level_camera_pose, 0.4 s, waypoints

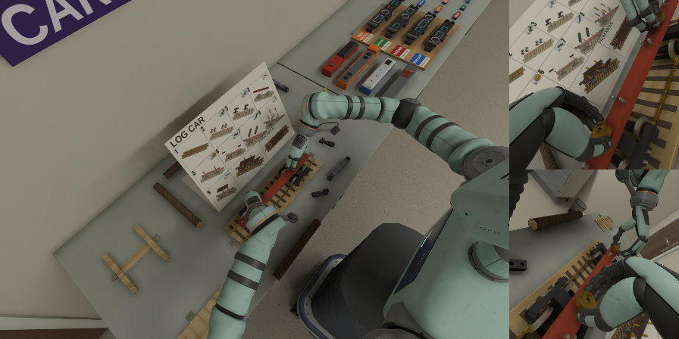R 100 776 458, -5 100 -5, -60 -7 -80, 17, tips 11 24 104, 19 54 104, 6 53 104. L -32 777 307, -4 100 7, 38 8 -92, 17, tips 14 -25 103, 20 -56 105, 5 -54 104. Base. Camera 1711, -4 87 49, 100 4 0
R525694365495600495440493420017t500500500i500500500m500500500 L492694327496600507538508408017t500500500i500500500m500500500 B500500500

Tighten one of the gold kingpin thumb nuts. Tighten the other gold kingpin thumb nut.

R525694364492600498401491488002t503516496i499494499m499494498 L492695327503600509468509406002t501487496i499508498m500505498
